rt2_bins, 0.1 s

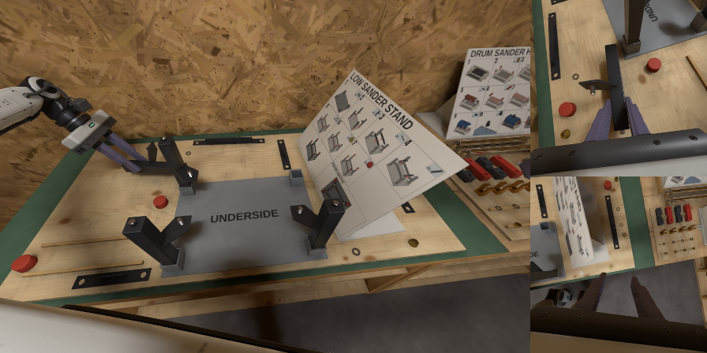R 378 -348 323, 23 -8 -97, -6 -100 7, 54. L 516 481 67, 5 -49 -87, -100 -9 -1, 30. Base. Head 9 49. Camera 148 13 506, 65 10 -75, 15 -99 0

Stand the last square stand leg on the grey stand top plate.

0 128 128 128 128 128 128 148 128 129 132 128 128 128 255 128 128 128 128 128
